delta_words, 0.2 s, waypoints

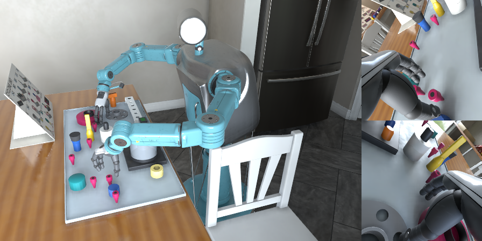R -395 779 1423, -1 100 -5, -20 -5 -98, 81, tips 16 -2 125, 22 95 125, 4 95 126. L -266 723 926, 0 100 0, 85 0 -53, 61, tips 15 -9 125, 21 -85 125, 4 -85 126. Base. Camera 804, 0 49 87, 100 0 0

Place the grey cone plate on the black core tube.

R up 25 away 4 cw 1 open 1t499500499i500500500m500501500 L right 0 tipaway 0 open 1t500500500i500500500m500500500 B501500500
